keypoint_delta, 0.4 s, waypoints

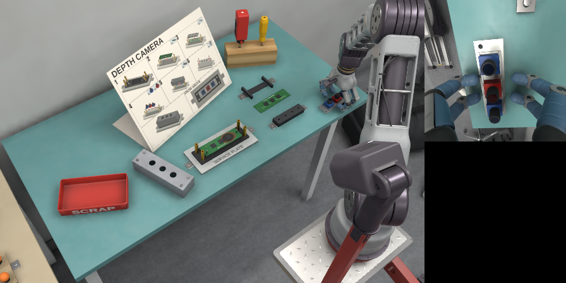R 445 1145 1088, -1 100 0, -58 -1 81, 49, tips 18 -32 130, 18 33 132, -18 33 132, -18 -33 132. Camera 1150, 0 79 62, 100 0 0

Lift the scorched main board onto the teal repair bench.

R500506497504500499498499506t500497503i500499500m500499500r500500500
